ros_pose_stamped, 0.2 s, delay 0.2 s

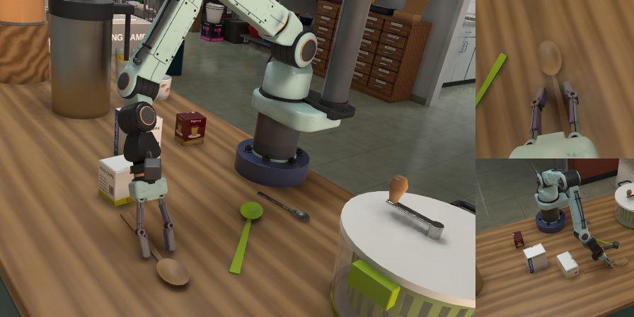R 391 142 18, 5 50 -86, 99 -10 0, 31. Camera 736 658 464, -63 -66 -41, -76 64 14
pose: {position: {x: 0.3908, y: 0.1424, z: 0.0178}, orientation: {x: -0.716, y: -0.648, z: -0.193, w: 0.174}}
gripper: {position: 0.0310}

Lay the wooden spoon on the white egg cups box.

pose: {position: {x: 0.3907, y: 0.1423, z: 0.0171}, orientation: {x: -0.716, y: -0.648, z: -0.193, w: 0.174}}
gripper: {position: 0.0000}
